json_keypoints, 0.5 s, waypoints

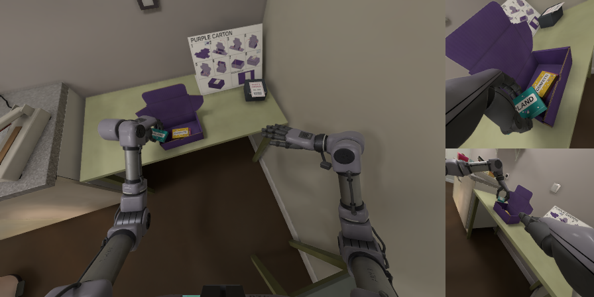R 466 -237 945, 1 31 -95, 59 77 25, 29, tips 56 104 74, 30 143 97, 5 153 102, -20 145 97, -44 123 85. L 575 314 888, 0 -1 -100, -96 29 0, 49, tips 16 -13 125, 23 -77 126, 5 -76 125, -13 -76 122, -33 -72 109. Base. Head 0 66. Camera 219 0 1511, 41 0 -91, 0 -100 0
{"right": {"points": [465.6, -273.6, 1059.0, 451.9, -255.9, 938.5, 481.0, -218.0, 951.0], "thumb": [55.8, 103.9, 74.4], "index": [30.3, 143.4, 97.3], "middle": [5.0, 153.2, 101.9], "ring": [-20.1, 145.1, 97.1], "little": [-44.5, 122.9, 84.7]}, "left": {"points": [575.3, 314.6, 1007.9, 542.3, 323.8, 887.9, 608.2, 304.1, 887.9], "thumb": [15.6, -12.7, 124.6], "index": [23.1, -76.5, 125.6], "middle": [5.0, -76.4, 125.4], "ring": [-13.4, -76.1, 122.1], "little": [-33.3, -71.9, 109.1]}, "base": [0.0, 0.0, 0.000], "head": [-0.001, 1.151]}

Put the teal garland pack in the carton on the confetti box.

{"right": {"points": [465.6, -274.0, 1059.0, 452.1, -256.0, 938.6, 481.0, -218.3, 951.0], "thumb": [55.6, 103.5, 74.2], "index": [30.2, 142.6, 97.1], "middle": [5.0, 152.8, 102.2], "ring": [-20.0, 145.0, 97.2], "little": [-44.2, 123.6, 84.3]}, "left": {"points": [614.3, 228.0, 1005.6, 587.4, 224.7, 885.6, 641.4, 231.3, 885.7], "thumb": [15.9, -25.3, 123.5], "index": [23.2, -71.5, 124.7], "middle": [5.0, -72.6, 124.5], "ring": [-13.4, -74.1, 121.8], "little": [-33.5, -71.8, 109.1]}}
